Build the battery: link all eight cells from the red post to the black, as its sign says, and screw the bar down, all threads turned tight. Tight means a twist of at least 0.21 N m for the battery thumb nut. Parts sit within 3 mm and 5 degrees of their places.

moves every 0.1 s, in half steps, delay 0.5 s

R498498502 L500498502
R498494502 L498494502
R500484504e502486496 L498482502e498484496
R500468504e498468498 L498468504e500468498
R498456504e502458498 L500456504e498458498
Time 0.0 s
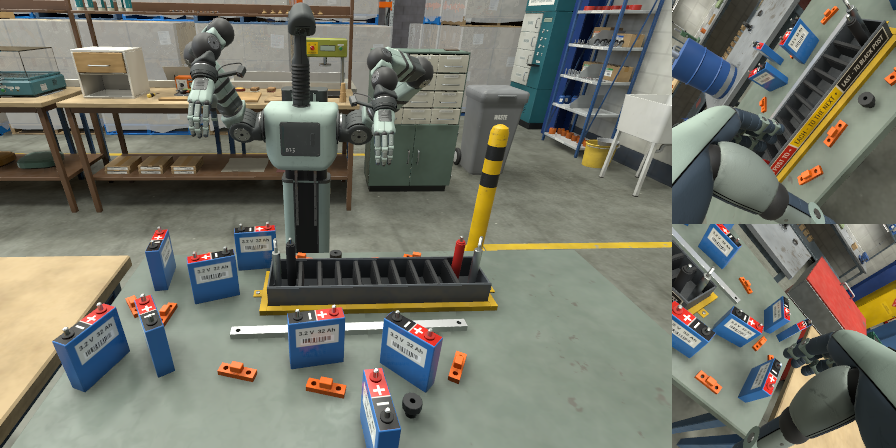C529 R423565489500600501499501400081t513490603i518589604m503590605r489590602e396530573 L530583498501600500502500600081t513510603i518411604m503411605r489410602e568540577

R498448504e510458498 L500446504e494456498
R500452502e508460496 L498450502e494458498
R500458502e504462496 L498458502e496460498
R498460502e502462496 L500462502e500462496
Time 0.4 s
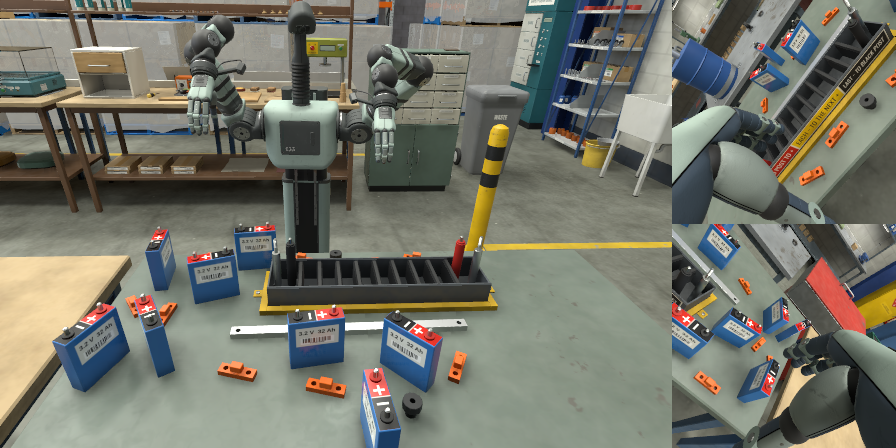C529 R423562489500600501499501400081t513490603i518589604m503590605r489590602e397529573 L530581498500600501502499600081t513510603i518411604m503411605r489410602e567538577

R498462502e500462496 L500460502e500462496
R500460504e500462496 L500460502e498460498
R500460504e502462498 L498460504e498460498
R498466502e498462498 L498466504e500464496
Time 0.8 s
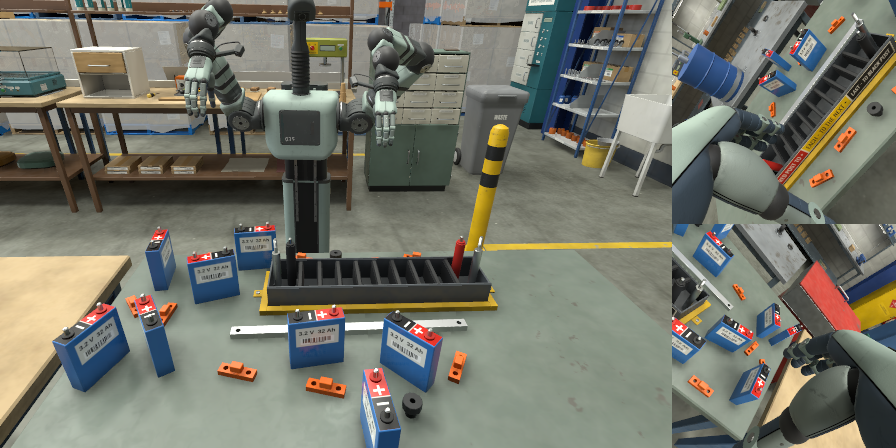C529 R423552489500600501499501400081t513490603i518589604m503590605r489590602e397519573 L530570498500600501502499600081t513510603i518411604m503411605r489410602e567529577

R498480502e492472496 L498478502e504472494
hold
hold
hold
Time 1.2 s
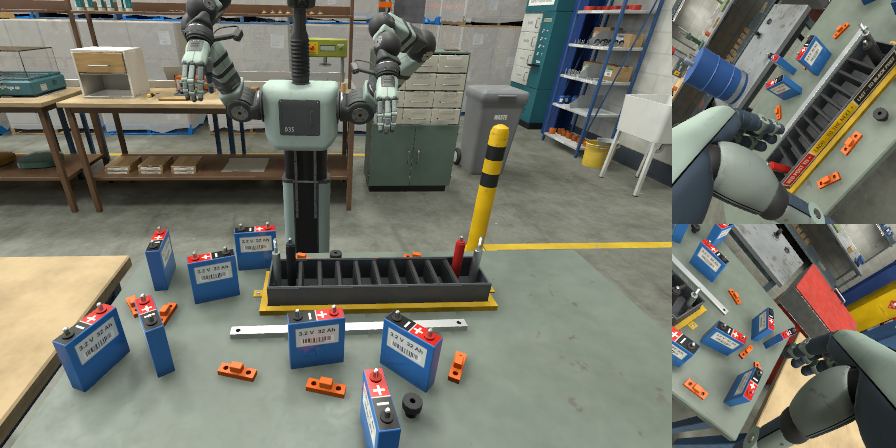C529 R423542489500600501499501400081t513490603i518589604m503590605r489590602e397508573 L530560498500600501502499600081t513510603i518411604m503411605r489410602e567518577

R500496504
hold
L500498504 B501501499
B507505494
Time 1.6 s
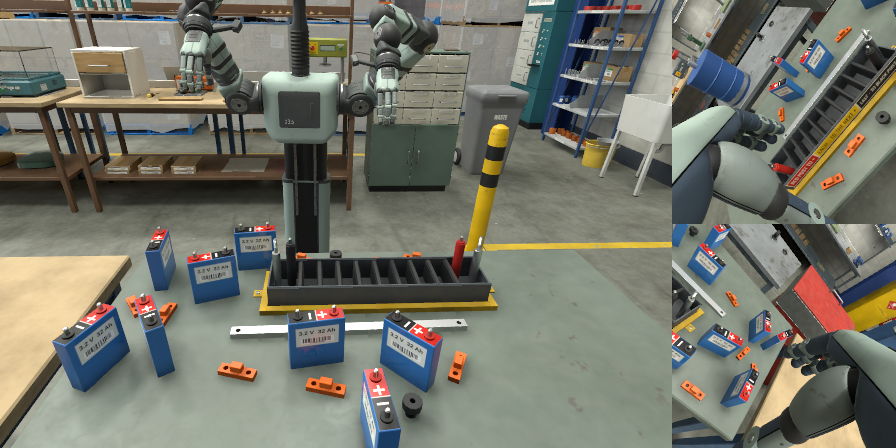C529 R423540489500600501499501400081t513490603i518589604m503590605r489590602e396504573 L530558498500600501502499600081t513510603i518411604m503411605r489410602e568514577

B515512487
B523518480
B530523474
B536528469
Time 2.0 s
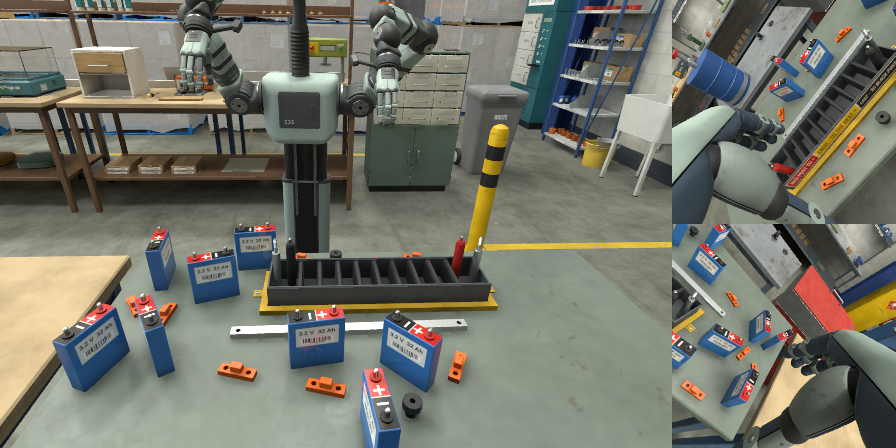C529 R423539489500600501499501400081t513490603i518589604m503590605r489590602e396504573 L530558498500600501502499600081t513510603i518411604m503411605r489410602e568514577

B542532464
B547535460
B550537457
B552539455
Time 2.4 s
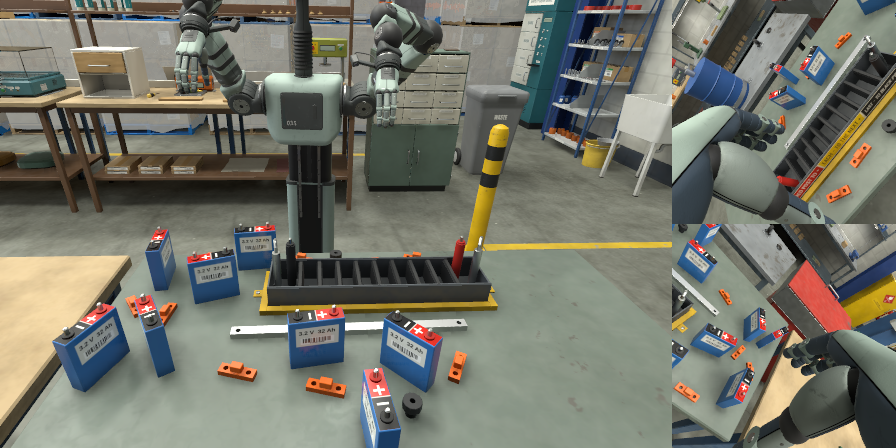C529 R422539484501600500494500400081t513490603i518589604m503590605r489590602e399505569 L529557488501600500507500600081t513510603i518411604m503411605r489410602e570514567

B553540454
B552539455
B551538456
B548536459
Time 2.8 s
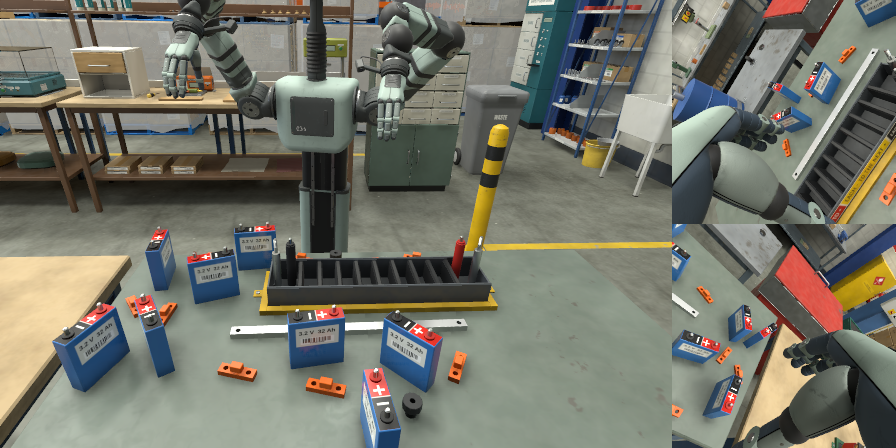C529 R420539470500600501483501402081t513490603i518589604m503590605r489590602e407505559 L527558462501600500518499598081t513510603i518411604m503411605r489410602e576514538

B543532463
B537528468
B531524473
B524519478
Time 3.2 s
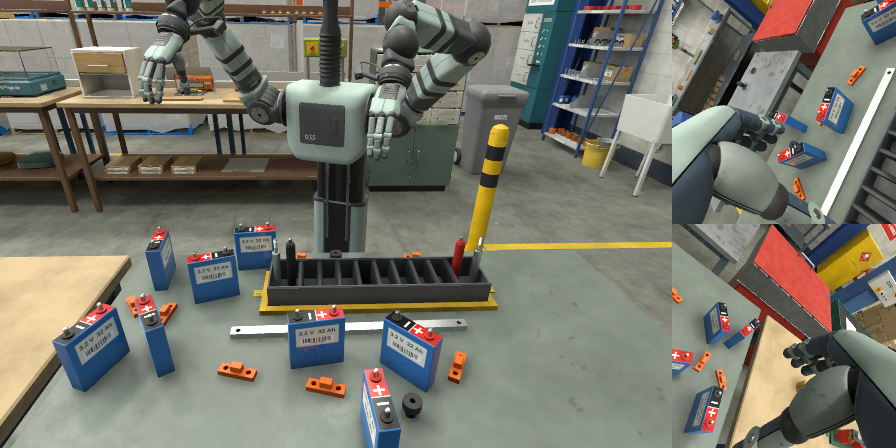C529 R416539454500600501469501405081t513490603i518589604m503590605r489590602e414504544 L521558431501600501532499595081t513510603i518411604m503411605r489410602e580514500

B516513485
B508507493
hold
hold
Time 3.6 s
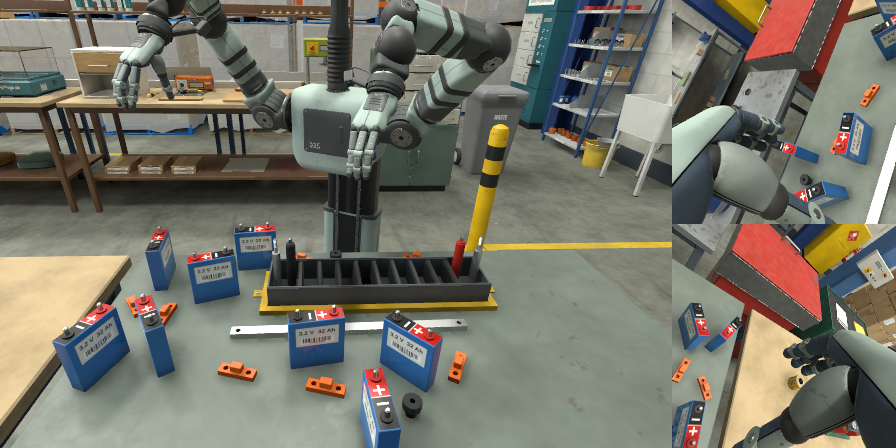C529 R410540442501600501459501409081t513490603i518589604m503590605r489590602e419504532 L512558407501600501542499591081t513510603i518411604m503411605r489410602e578514468

hold
hold
hold
hold
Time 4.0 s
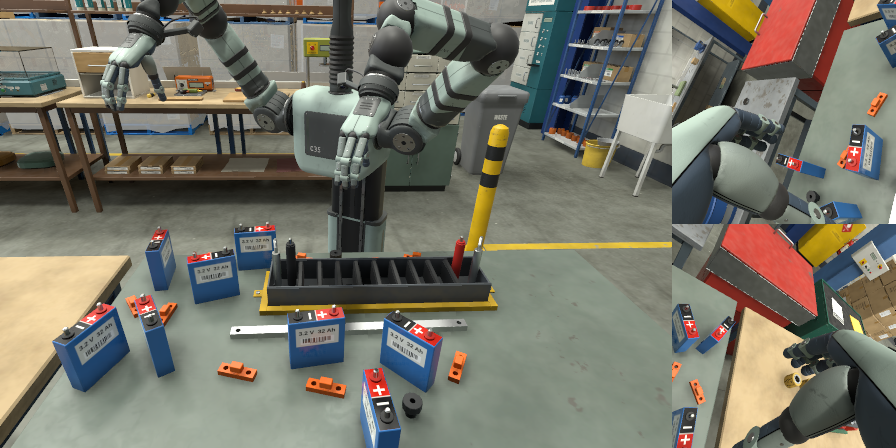C529 R408539438501600501455501411081t513490603i518589604m503590605r489590602e421504527 L508558400501600501546499589081t513510603i518411604m503411605r489410602e577514455

hold
hold
hold
hold
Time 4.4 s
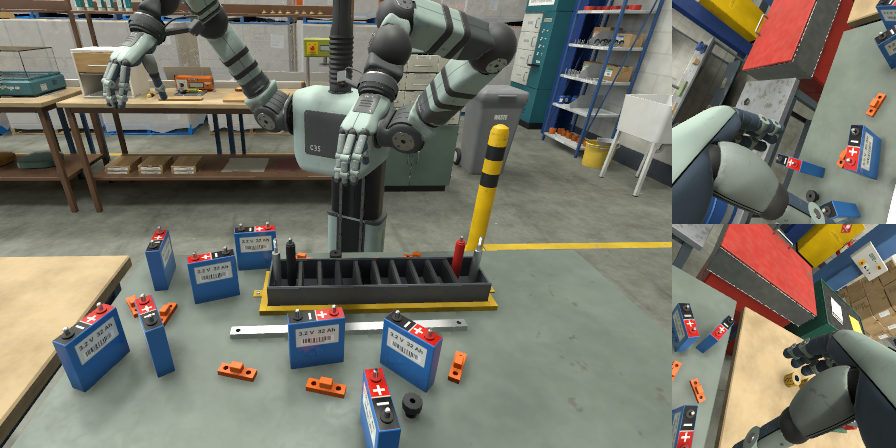C529 R408539440501600500455501411081t513490603i518589604m503590605r489590602e421504527 L508558401501600500546500589081t513510603i518411604m503411605r489410602e577514455

R498500502500490500500t500503501i500497501m500497500r500497500 L492516492500492500500t500497501i500503501m500503500r500504500
R496500502500478500500t500507501i500493501m500493500r500493500 L482536480500480500500t500494501i500507501m500507500r500507500
R492500504500460500500t500510501i500490501m500490500r500490500 L466560462500462500500t500490501i500510501m500510500r500510500
R490502508500444500500t500511500i500490500m500489500r500489500 L454582448500448500500t500489500i500510500m500511500r500510500
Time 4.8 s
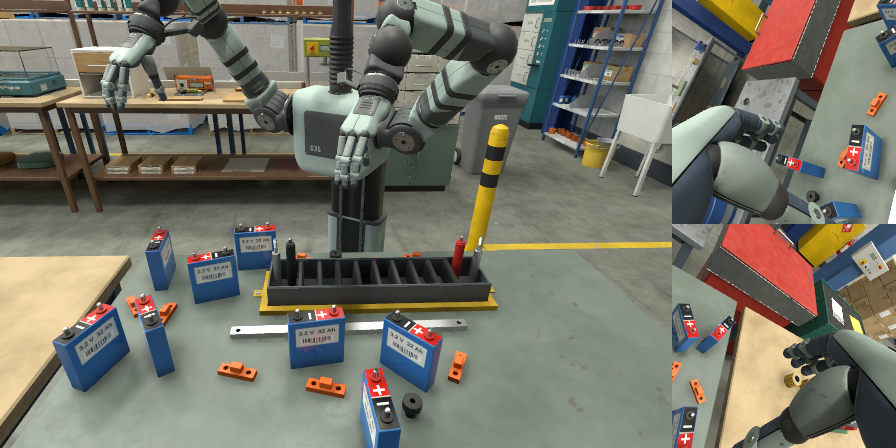C529 R408539439501600501455501411081t513490603i518589604m503590605r489590602e421504526 L508558400501600500546499589081t513510603i518411604m503411605r489410602e577514455

R486506508500436500500t500510500i500490500m500489500r500489500 L445592442498442500500t500489500i500510500m500511500r500511500e378510465
R488512508500434500500t500511500i500490500m500489500r500489500 L445594442498442500500t500489500i500510500m500511500r500511500e368524467
R490538508500432500500t500506500i500490500m500489500r500490500 L458594452498452500500t500494500i500510500m500511500r500511500
R492566508500430500500t500505500i500496500m500495500r500495500 L474594468498466502500t500495500i500504500m500505500r500505500
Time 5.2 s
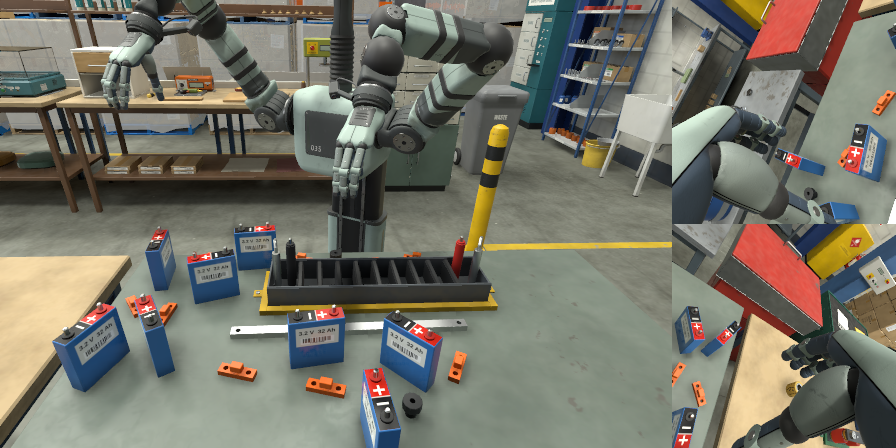C529 R408539439500600501466501406077t513494604i518584606m503585605r490585602e419505527 L506563397500600501535499594078t513506604i518416606m503415605r490415602e574514453

R496584508500430500500t500504500i500496500m500496500r500496500 L490594484498482502500t500496500i500504500m500504500r500504500
R496594508500432500500t500504500 L500586496t500496500
R494598506500432500500t500504500i500497500 L504562500t500496500i500503500
R492600506500432500500t501514498i500491499m500495499 L504538502t501486498i500509499m500505499
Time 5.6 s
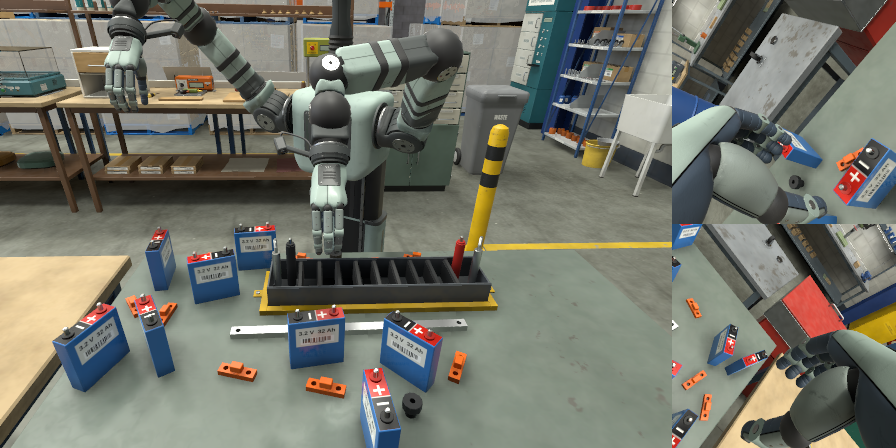C529 R405542440500600500515500401051t513507605i518571606m503571605r490571602e413509530 L494584384501600501494499600051t513493605i518429606m503429605r490429602e549517445

R492600506500432500500t500501500i500499500m500499500 L504518502t500499500i500501500m500501500
R492598506500432500500i500502500m500501500 L502504502i500498500m500499500
R492598506500432500500
R492598506500432500500m500501500
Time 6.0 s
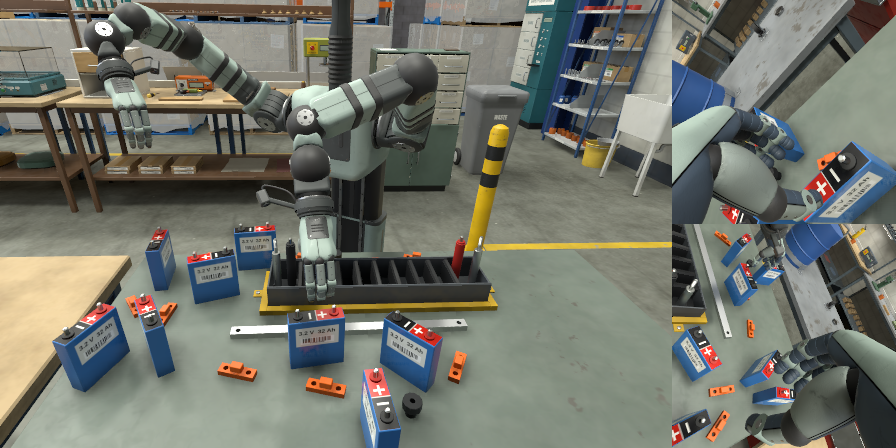C529 R403562442500600501563500422042t513512605i518566606m503566605r490566602e404517528 L491604380500600500482500598041t513488605i518434606m503434605r490434602e537527439

R494596506500436500500
R494588506498444500500
R496562506498462502500
R500534506500480502500
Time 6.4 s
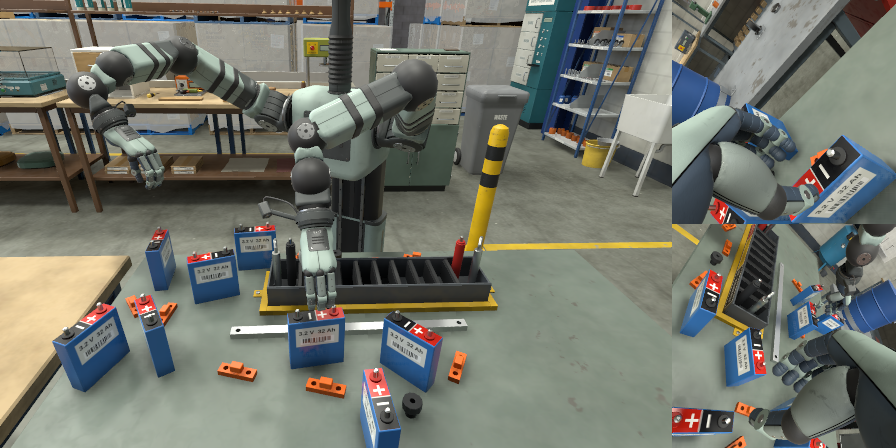C529 R401584443500600501594500465037t513515604i518564605m503565605r490566602e402525518 L491608380500600500482500598037t513485604i518436605m503435605r490434602e537529438

R502514504500490500500
hold
hold
hold
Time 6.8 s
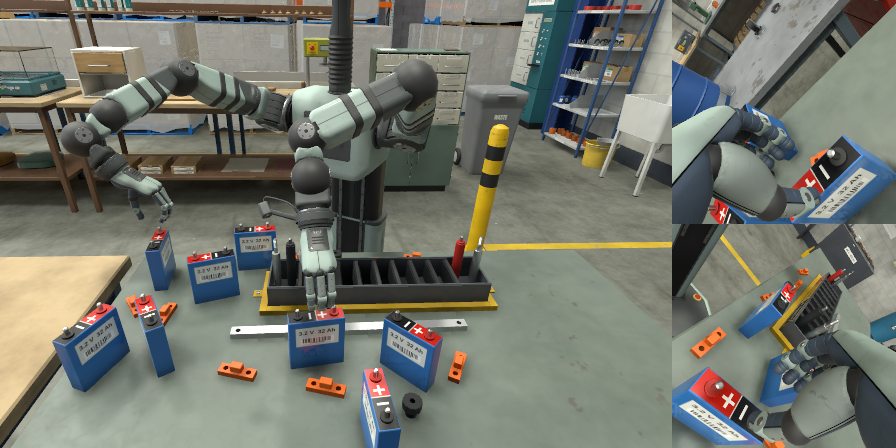C529 R399605443501600500600499510039t513514605i518565605m503565605r490566602e405536504 L491608380500600500482500598039t513486605i518435605m503434605r490434602e537529438

hold
hold
R504496504 L504498504
hold
hold
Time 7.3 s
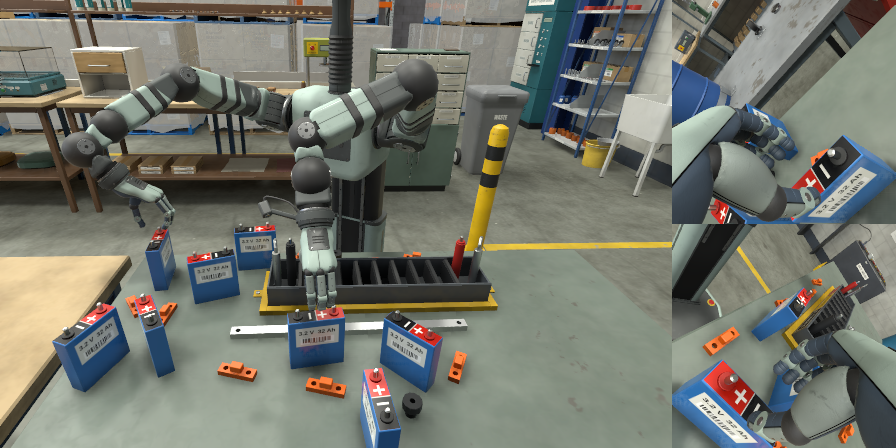C529 R398608444500600500599500516039t513514605i518565605m503565605r490566602e406539501 L492607380500600500482500598039t513486605i518435605m503434605r490434602e537529438

hold
R500510502 L502510502
R500524502 L502524500
R500542502 L502542500
R500554502 L502552500
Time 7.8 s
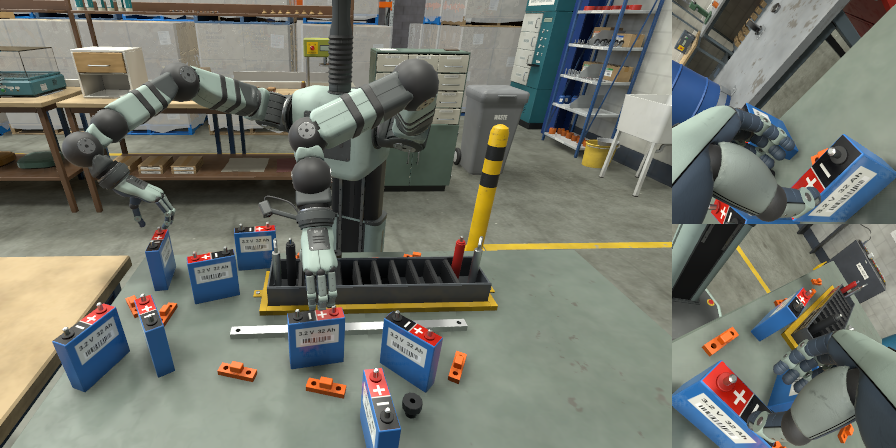C529 R399607444500600500599500516039t513514605i518565605m503565605r490566602e406539501 L492607381500600500482500598039t513486605i518435605m503434605r490434602e537529438

R500542502 L502542502
R502524504 L502522502
R504510504
R504500504 L504500504
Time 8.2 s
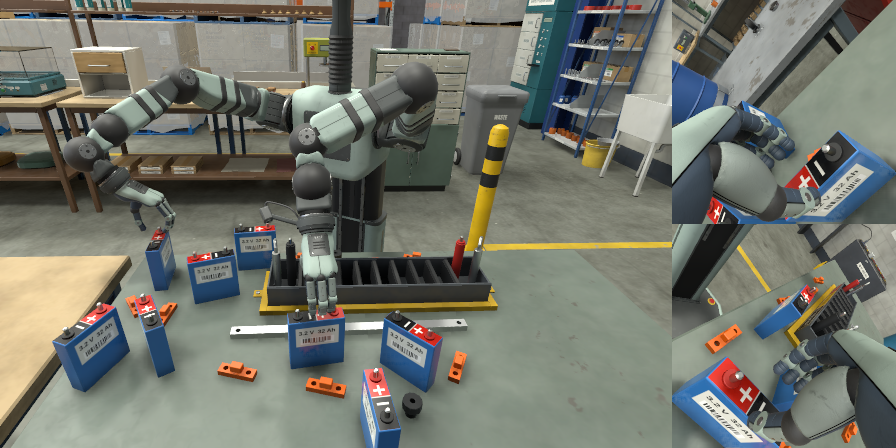C529 R398611444500600500599500516039t513514605i518565605m503565605r490566602e406540500 L492611380500600500482500598039t513486605i518435605m503434605r490434602e537530437

hold
hold
Rt500502500i500498500m500498500r500498500 Lt500498500i500502500m500502500r500502500
Rt500505500i500495500m500495500r500495500 Lt500495500i500505500m500505500r500505500
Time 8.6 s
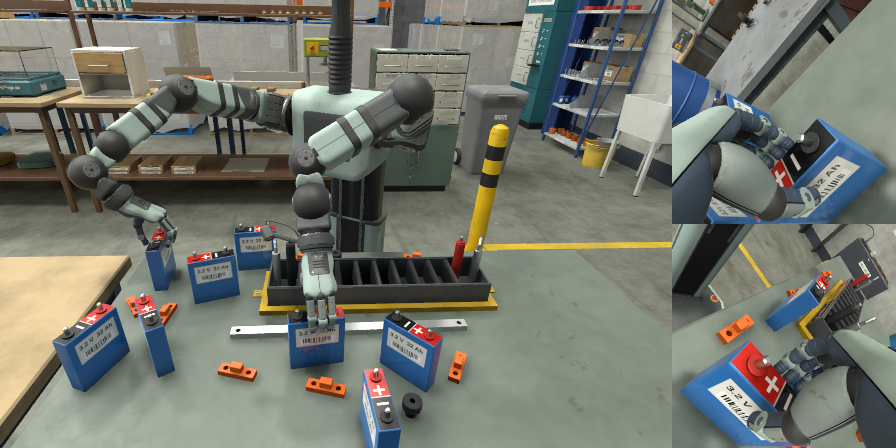C529 R398620444500600500599500516039t513514605i518565605m503565605r490566602e405545499 L492619380500600500482500598039t513486605i518435605m503434605r490434602e536535435

Rt500505500i500495500r500495500 Lt500495500i500505500r500505500
Rt500505500i500495500m500495500r500495500 Lt500495500i500505500m500505500r500505500
Rt500504500i500495500m500495500r500495500 Lt500496500i500505500m500505500r500505500
Rt500504500i500495500m500495500r500495500 Lt500496500i500501500m500505500r500505500
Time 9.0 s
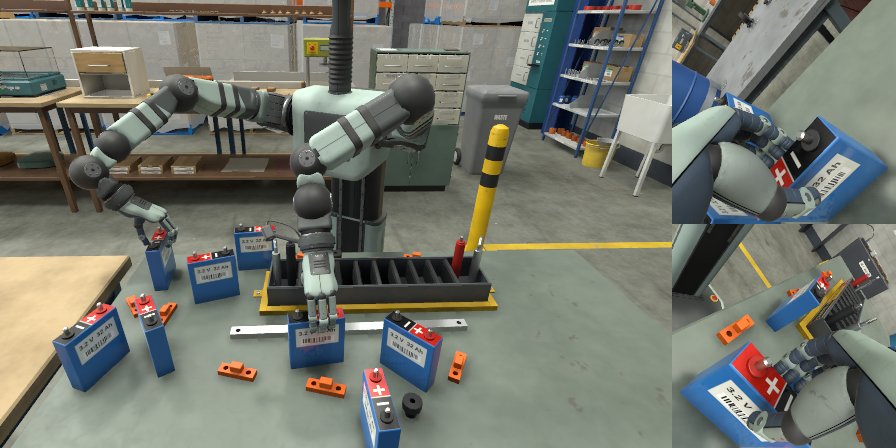C529 R398620444500600500599500516039t513514605i518565605m503565605r490566602e405545499 L492619380500600500482500598039t513486605i518435605m503434605r490434602e536535435

Rt500506499i500496499m500499500r500494500 Lt500494499i500504499m500501500
Rt502521494i500489497m500496498r500497499 Lt502479494i500511497m500504498r500503499
Rt504534485i499482493m500492496r500495498 Lt503466485i499519493m500509496r500505498
Rt504538482i499480492m500490496r501493498 Lt504463482i499521492m500511495r500507498
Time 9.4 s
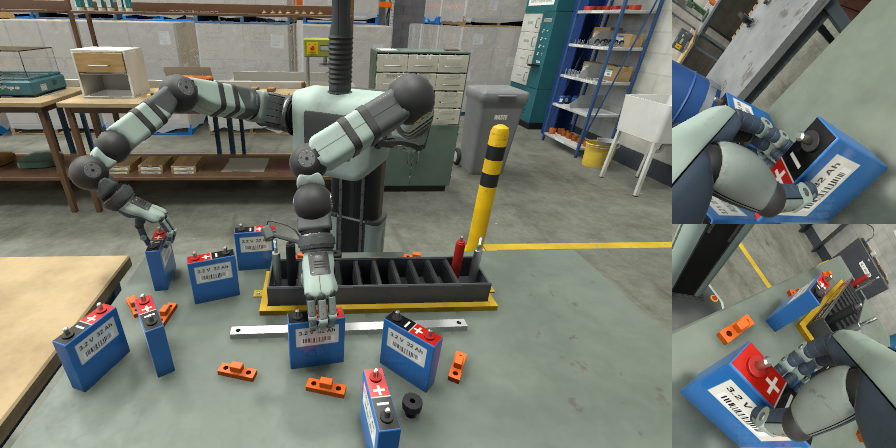C529 R398620444500600500599500516028t513519605i518559606m503559605r490559602e405545499 L492619380500600500482500598028t513481605i518440606m504440605r490440602e536535435

R502496504i499478492m500488496r501494498 L500494502i499523492m500512496r501506498
R502484504 L500476504
R502466504r500494498 L502456504r501506498
R504434504i500476491 L502446502i500524491
R506408506e514466502 L504450506
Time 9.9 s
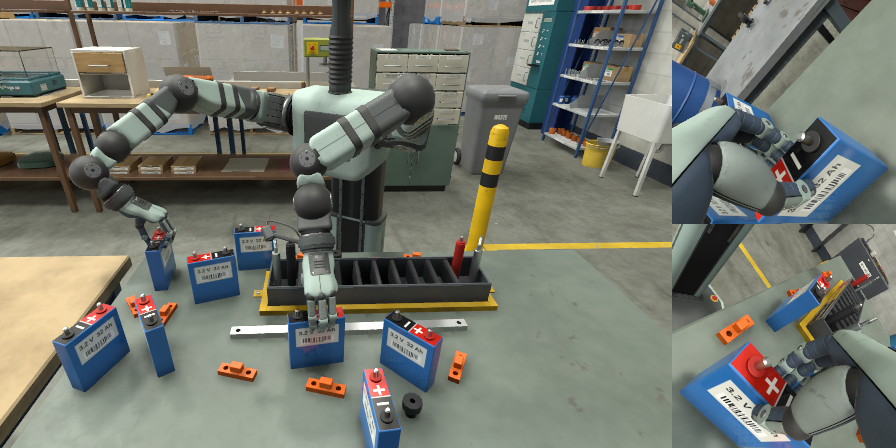C529 R398620444500600500599500516025t513521604i518557605m503558605r489558602e405545499 L492619380500600500482500598025t513479604i518442605m503441605r489441602e536535435

R506400508e518466500 L504466506
R506402506
R504408502 Lt500465483i502525491r500503499
R502416502
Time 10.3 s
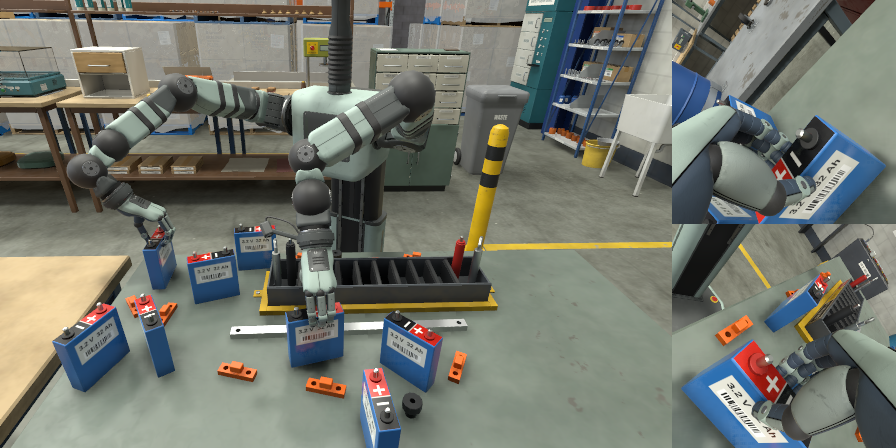C529 R398617443500600501599499516024t514522604i517558605m502558605r490557602e405544500 L492616380500600500482500598024t515478604i516441605m503442605r490443602e537533436

R502440504
R504462506
R504480508t501536483 Lt499465483
hold
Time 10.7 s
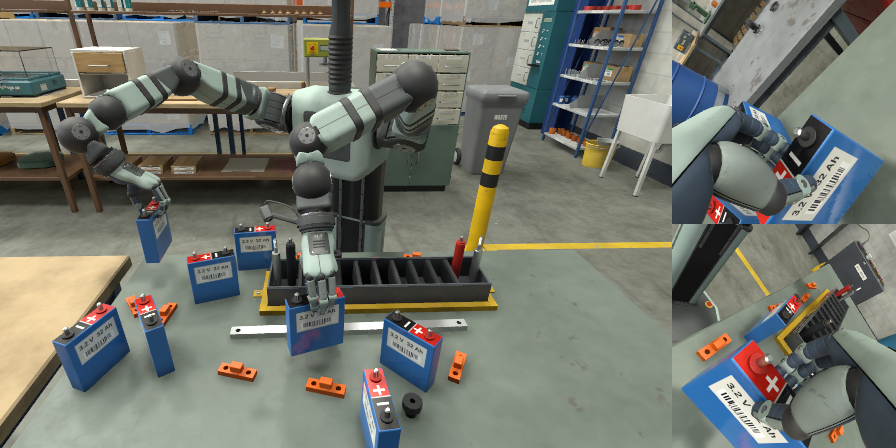C529 R398598444500600500599500516024t514522604i517558605m502558605r489557602e407534502 L492610380500600500482500598023t516477604i514441605m502442605r490444601e537530438

hold
hold
hold
Lt499465483i503525490r500503500
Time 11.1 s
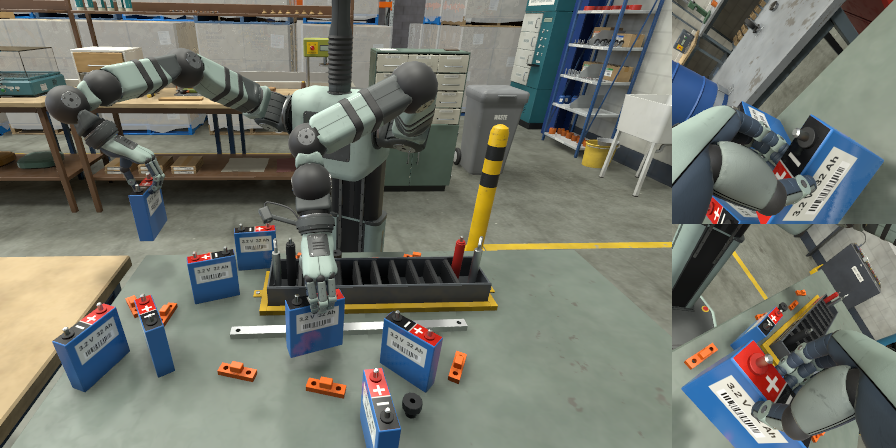C529 R398585443500600500599500516024t514522604i517558605m502558605r489557602e410530503 L492610380500600500482500598023t515477604i513441605m502442605r489444601e537530438

R506494508 L504492506
hold
Rt500536483 Lt499465483i505526490m502512495r501504499
hold
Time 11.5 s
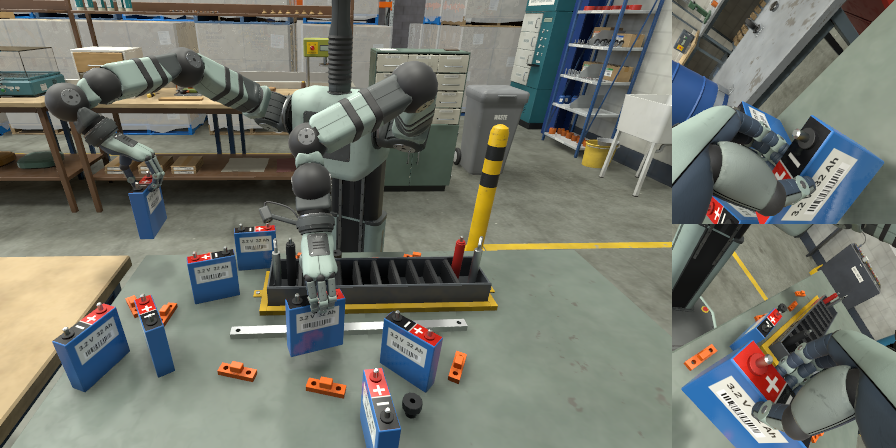C529 R398585444500600500599500516024t514522604i517558605m502558605r489557602e410530503 L492610380500600500482500598023t514477604i513441605m502442605r489444601e537530438

hold
B500503498
Li503524491r500505499 B498511494
B496522487
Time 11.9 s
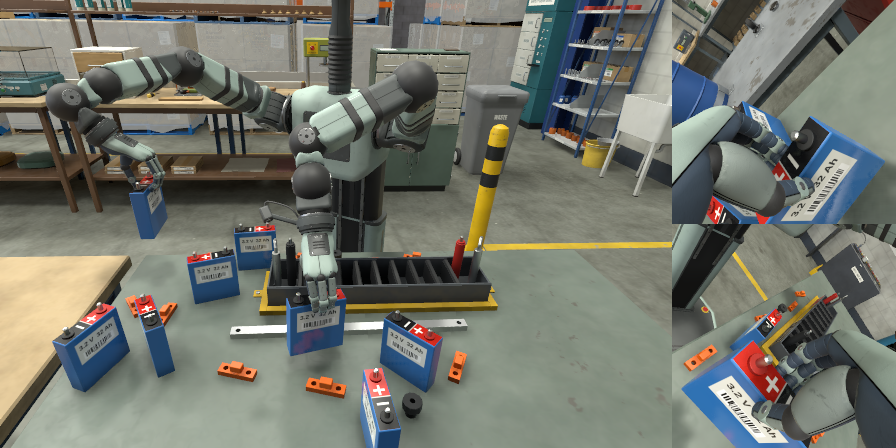C529 R398585444500600500599500516024t514522604i517558605m502558605r489557602e410530503 L492610380500600500482500598023t513478604i512441605m502442605r489443602e537530438

B494534481
B493544475
B492552471
B491557468
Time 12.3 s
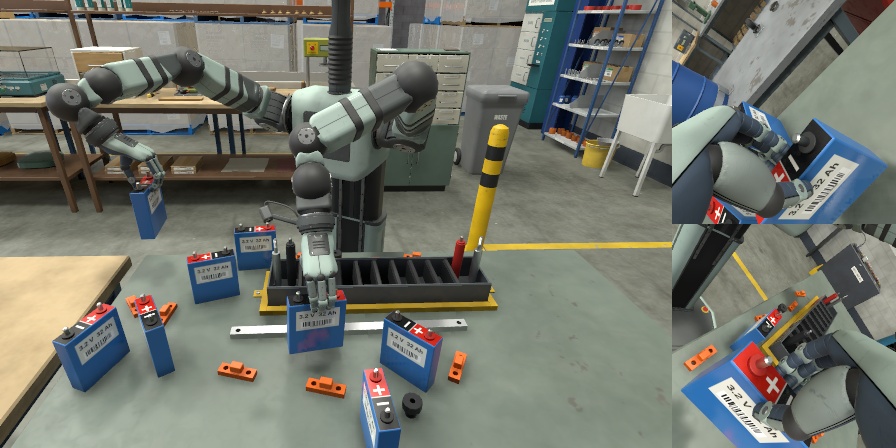C529 R398585444500600500599500516024t513521604i517558605m502558605r489557602e410530503 L492610380500600500482500598024t510478604i514442605m503442605r490442602e538530437

B491560466
L500494504 B491561465
Lt504464483i502523491m500511495 B491559466
B492555468
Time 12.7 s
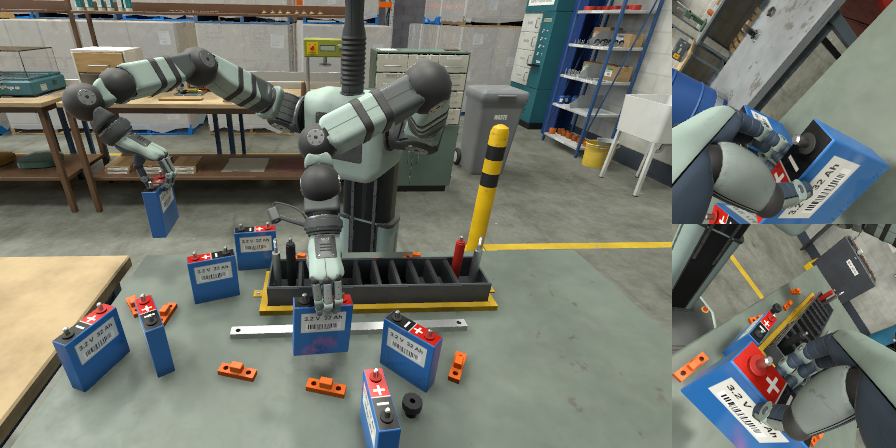C529 R406585446501600500599499511024t513521604i517558605m502558605r489557602e422530505 L496610378500600500488500599024t510479604i515442605m503442605r489442602e546530432

B493548472
B494540477
B495530483
B497519489
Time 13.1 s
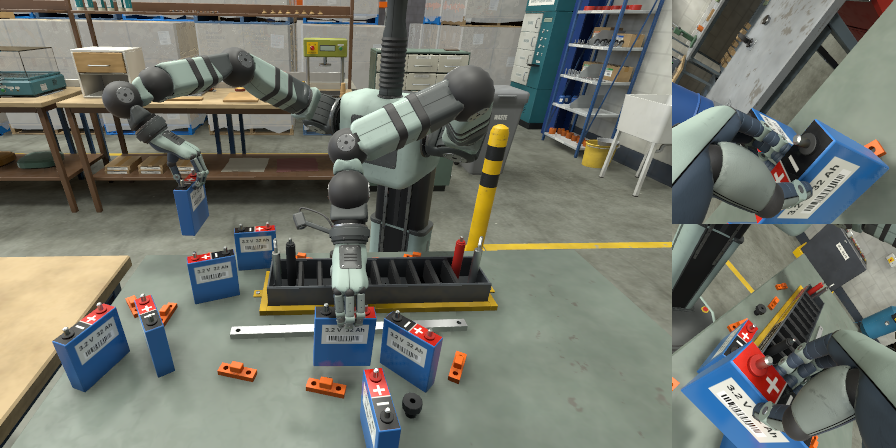C529 R423585448500600500600500500024t513521604i517558605m502558605r489557602e443530505 L505610371500600500498500600024t510479604i515442605m503442605r489442602e559530420

hold
hold
hold
hold
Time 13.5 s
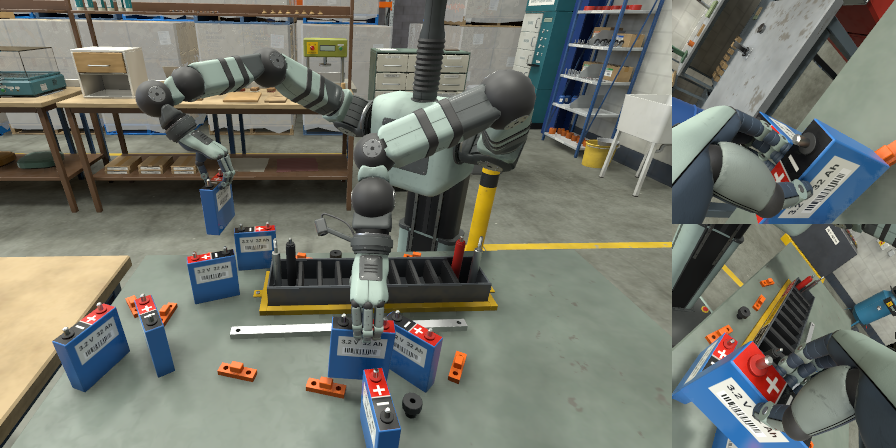C529 R438584449500600500600500491024t513521604i517558605m502558605r489557602e464530503 L512610363500600500508500600024t510479604i515442605m503442605r489442602e570530407

hold
R512490502500500502500t500536483m502488495r501495499
Lt505464483m501511496r500506498
R504494504
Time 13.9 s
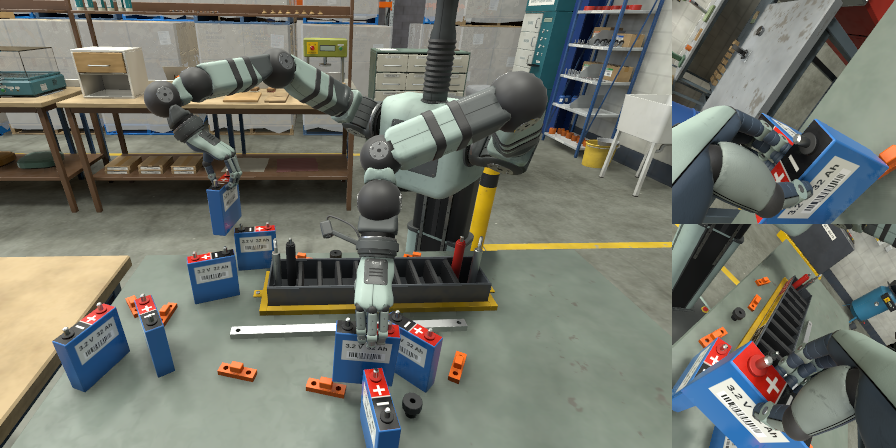C529 R438585449500600500599500489024t513521604i517558605m502558605r489557602e465530503 L512610363500600500509500600024t510479604i515442605m503442605r489442602e571530406

hold
hold
R520490502
R542486496502498500500
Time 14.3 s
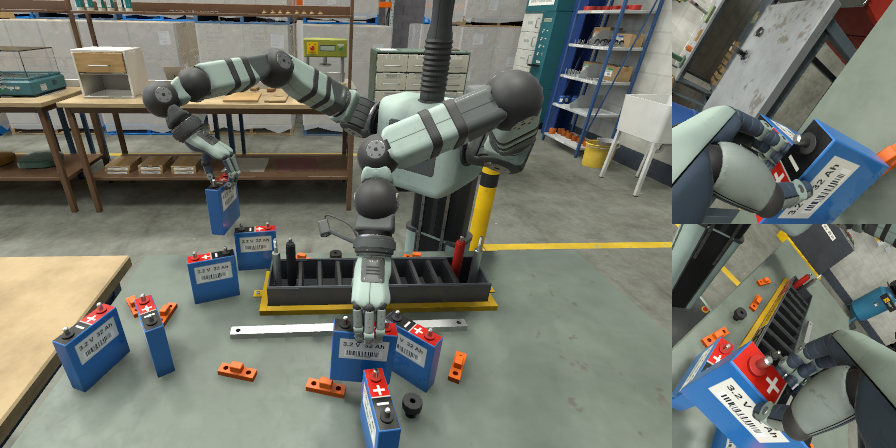C529 R439585449500600500599500489024t513521604i517558605m503558605r489557602e465530504 L512610363500600500509500600024t510479604i515442605m503442605r489442602e571530406

R572480489502496500500
R596474483502494500500
R610468479504494500500t504537483i499479492r500493498
R616470477506494500500
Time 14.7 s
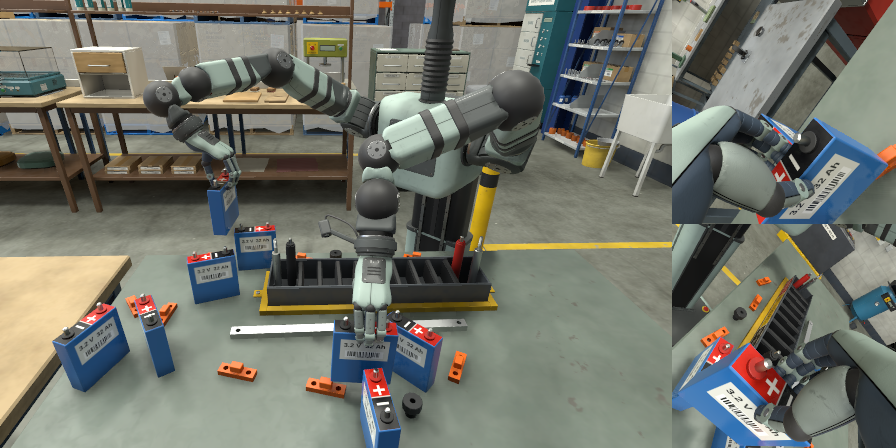C529 R438585449500600500599500489024t511521604i518557605m504558605r490559603e465530503 L512610363500600500509500600024t512479604i515442605m503442605r489443602e571530406

R616478477504494500500
R616488477504494500500
R616508477504494500500
R616528477504494498500
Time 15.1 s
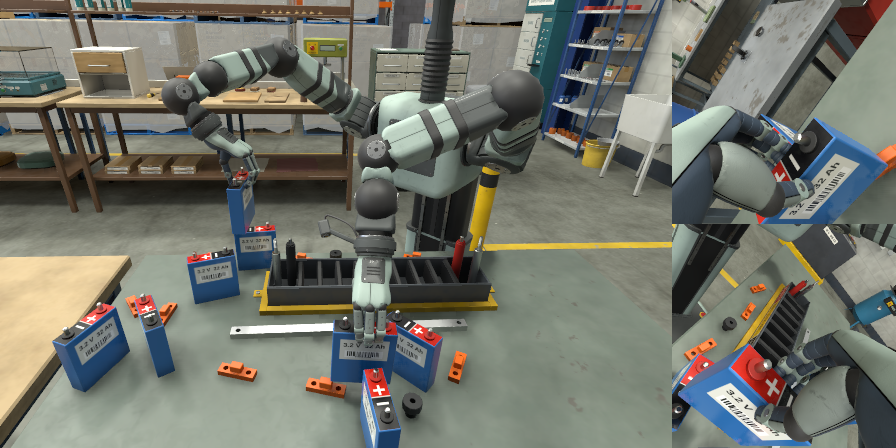C529 R452582446500600502600500492024t510521604i518557605m504558605r490559603e469523506 L512610363500600500509500600024t512479604i515442605m503442605r489443602e571530406

R614544477504494498500t505537482
R614554477504494500500
R612558477504494500500e513540438
R604556479504494500500
